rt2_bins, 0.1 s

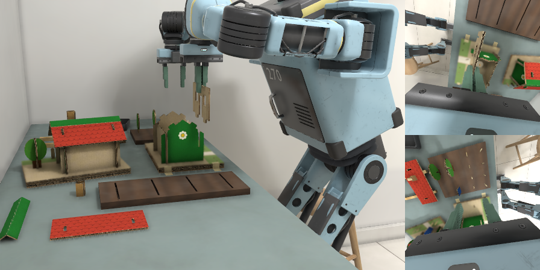R 390 -255 187, -1 -1 -100, -100 0 1, 47. L 379 43 211, 0 1 -100, 100 1 0, 3. Base. Camera 695 1144 361, -27 -93 -24, -96 28 1

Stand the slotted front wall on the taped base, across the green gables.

0 128 128 128 128 128 128 147 129 115 125 128 128 128 255 128 128 128
